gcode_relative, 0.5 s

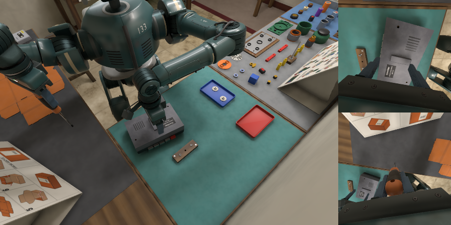R 290 -296 251, 1 -1 -100, -77 -63 -1, 32. L 396 -13 93, 0 1 -100, -100 -8 0, 78. Base. Camera 756 -77 676, -53 18 -83, 39 92 -5

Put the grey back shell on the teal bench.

T1 G91 G1 X0.0 Y0.0 Z0.0 A0.0 B0.0 C0.0 S0.5
T2 G91 G1 X-10.7 Y-4.1 Z-3.3
